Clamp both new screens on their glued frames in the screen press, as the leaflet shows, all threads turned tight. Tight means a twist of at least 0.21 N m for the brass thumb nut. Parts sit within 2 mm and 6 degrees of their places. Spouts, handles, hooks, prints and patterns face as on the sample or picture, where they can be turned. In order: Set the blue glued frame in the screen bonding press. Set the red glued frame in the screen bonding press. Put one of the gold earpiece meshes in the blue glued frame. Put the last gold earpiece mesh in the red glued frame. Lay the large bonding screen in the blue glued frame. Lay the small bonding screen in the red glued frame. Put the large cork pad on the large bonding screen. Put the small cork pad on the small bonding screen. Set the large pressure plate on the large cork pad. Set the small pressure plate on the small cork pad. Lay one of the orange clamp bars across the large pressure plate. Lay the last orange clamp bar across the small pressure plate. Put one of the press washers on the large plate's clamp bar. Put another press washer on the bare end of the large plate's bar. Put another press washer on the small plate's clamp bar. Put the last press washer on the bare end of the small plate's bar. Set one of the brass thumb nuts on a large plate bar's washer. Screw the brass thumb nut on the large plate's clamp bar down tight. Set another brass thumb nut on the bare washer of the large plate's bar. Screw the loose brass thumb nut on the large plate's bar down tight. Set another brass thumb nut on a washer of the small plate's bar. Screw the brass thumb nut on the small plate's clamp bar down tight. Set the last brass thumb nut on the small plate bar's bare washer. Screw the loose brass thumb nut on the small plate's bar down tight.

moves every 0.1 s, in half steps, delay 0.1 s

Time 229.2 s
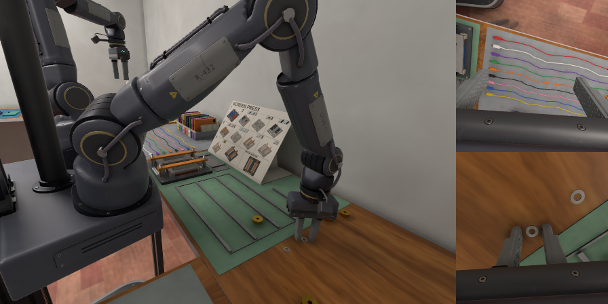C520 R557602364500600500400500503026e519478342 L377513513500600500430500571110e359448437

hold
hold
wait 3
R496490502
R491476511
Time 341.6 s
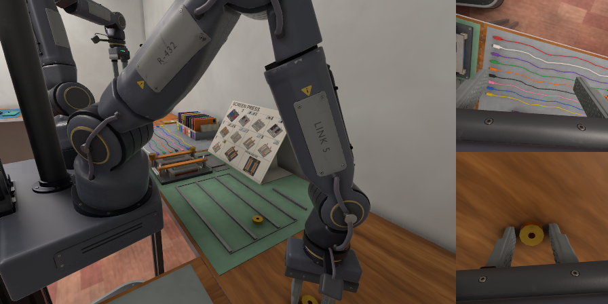C520 R544601319500600500403500523040e509472321 L377513513500600500430500571110e359448437

hold
hold
R500500498500500500491
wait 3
R498486500
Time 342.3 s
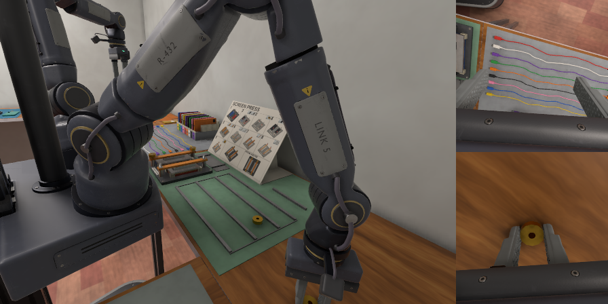C520 R544601319500600500403500523029e509472321 L377513513500600500430500571110e359448437

R494472506500498500500
R485458527500492500500
R475454551500482500500
R462466580500468500500
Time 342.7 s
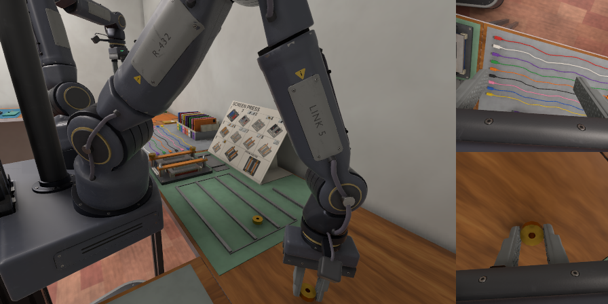C520 R543595323500600500402500519029e506468323 L377513513500600500430500571110e359448437

R451486599500458500500
R446496613500448500500
R446498613502440500500
R446498613502434502500
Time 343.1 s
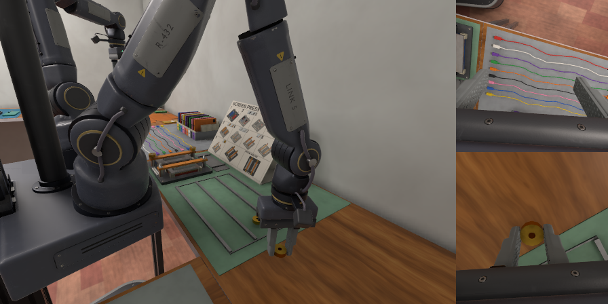C520 R533592345500600499401500486029e502462331 L377513513500600500430500571110e359448437

R444498613500430502500
R446498613500428500500
R446498611502426500500
R447500607502426500500
